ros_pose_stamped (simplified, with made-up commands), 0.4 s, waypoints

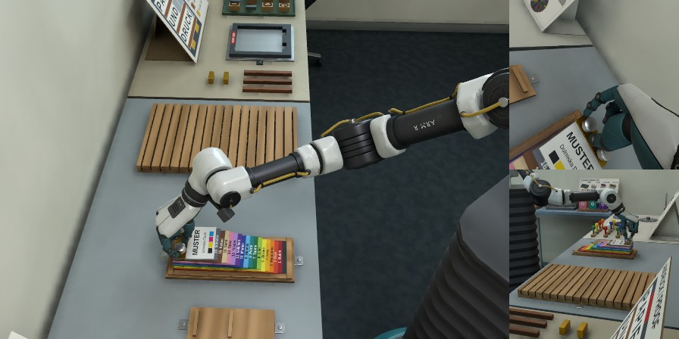R 489 -560 887, 0 0 -100, 98 -17 0, 10, tips 1 29 125, 29 63 126, 7 45 70, -10 41 62, -22 41 56. Base. Camera 747 58 1853, -41 -54 -74, -79 61 0
pose: {position: {x: 0.4888, y: -0.5603, z: 0.8868}, orientation: {x: -0.766, y: -0.643, z: 0.001, w: 0.002}}
gripper: {position: 0.0097}
thumb: {thumb_x: 0.0014, thumb_y: 0.0293, thumb_z: 0.1247}
index: {index_x: 0.0292, index_y: 0.0629, index_z: 0.1257}
middle: {middle_x: 0.0069, middle_y: 0.0452, middle_z: 0.0698}
ring: {ring_x: -0.0101, ring_y: 0.0414, ring_z: 0.0618}
little: {little_x: -0.0219, little_y: 0.0406, little_z: 0.0555}
base: {forward: 0.0000, left: 0.0000, turn_left: 0.000}

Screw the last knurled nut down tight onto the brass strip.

pose: {position: {x: 0.4890, y: -0.5603, z: 0.8870}, orientation: {x: -0.766, y: -0.643, z: 0.001, w: 0.001}}
gripper: {position: 0.0000}
thumb: {thumb_x: 0.0095, thumb_y: 0.0421, thumb_z: 0.1242}
index: {index_x: 0.0243, index_y: 0.0494, index_z: 0.1229}
middle: {middle_x: 0.0069, middle_y: 0.0451, middle_z: 0.0699}
ring: {ring_x: -0.0102, ring_y: 0.0414, ring_z: 0.0620}
little: {little_x: -0.0213, little_y: 0.0407, little_z: 0.0551}
base: {forward: 0.0000, left: -0.0001, turn_left: 0.000}
